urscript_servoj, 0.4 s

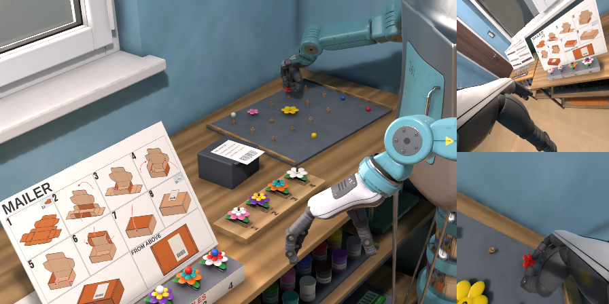R joints -20 49 28 67 27 -45 52, 235 -751 36, 0 -1 -100, 29 -96 1, 10, tips 17 29 107, 18 63 109, 7 44 67. L joints 39 98 -42 129 68 -47 37, 409 387 294, 0 1 -100, -99 12 0, 96, tips 15 12 123, 21 -106 124, 4 -106 125. Torso joints 332. Base. Camera 654 1257 971, -9 -87 -49, -99 13 -4
servoj([-0.3454, 0.8483, 0.4853, 1.1621, 0.4692, -0.7839, 0.9099]) # right
rq_move(230) # right
set_thumb([0.017, 0.029, 0.107]) # right
set_index([0.018, 0.063, 0.109]) # right
set_middle([0.007, 0.044, 0.067]) # right
servoj([0.6847, 1.7121, -0.7371, 2.2473, 1.1797, -0.8245, 0.6540]) # left
rq_move(0) # left
set_thumb([0.015, 0.012, 0.123]) # left
set_index([0.021, -0.106, 0.124]) # left
set_middle([0.004, -0.106, 0.125]) # left
set_torso([0.332])
set_base([0.000, 0.000, 0.0000])

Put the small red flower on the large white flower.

servoj([-0.5670, 0.7620, 0.5506, 1.6134, 0.4085, -0.9072, 0.9602]) # right
rq_move(237) # right
set_thumb([0.017, 0.030, 0.106]) # right
set_index([0.018, 0.059, 0.107]) # right
set_middle([0.007, 0.044, 0.068]) # right
servoj([0.6867, 1.7146, -0.7350, 2.2486, 1.1838, -0.8256, 0.6527]) # left
set_torso([0.331])
set_base([0.000, 0.000, -0.0003])
